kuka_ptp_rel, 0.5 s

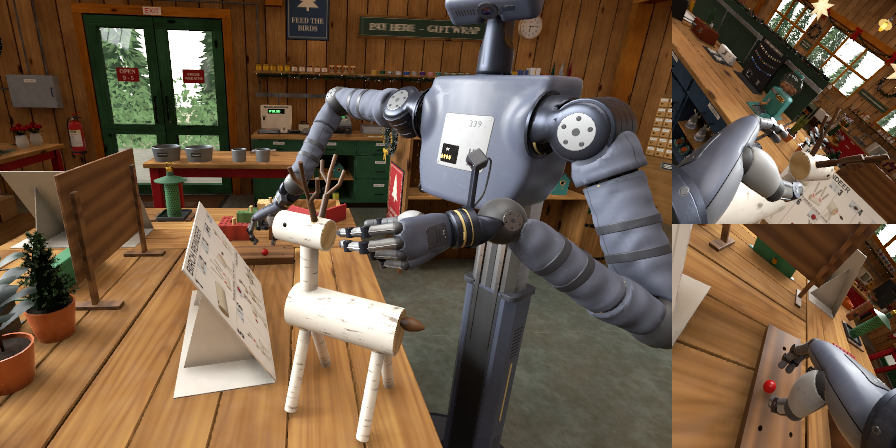R joints 38 97 -91 107 12 -35 112, 334 -575 75, 0 0 -100, 75 -66 0, 44, tips 15 18 125, 23 76 125, 6 76 125, -10 40 66, -22 39 60. L joints -2 32 -18 141 12 -44 102, 464 90 346, 43 -88 -21, -90 -43 -3, 72, tips 15 -4 124, 24 -90 125, 6 -90 125, -10 -40 66, -22 -40 60. Torso joints 862. Base. Camera 832 552 562, -54 -77 -33, -83 56 2

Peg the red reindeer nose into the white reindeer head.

R: PTP_REL {A1 -1.33, A2 -4.25, A3 -2.05, A4 -4.01, A5 -5.44, A6 0.28, A7 5.85}
R: GRIP(32.6)
R: SET_thumb({thumb_x 0.0, thumb_y 3.7, thumb_z -0.5})
R: SET_index({index_x 0.0, index_y -2.0, index_z 0.0})
R: SET_middle({middle_x 0.0, middle_y -3.5, middle_z 0.0})
L: PTP_REL {A1 -0.13, A2 0.07, A3 0.08, A4 0.08, A5 0.00, A6 0.08, A7 0.02}
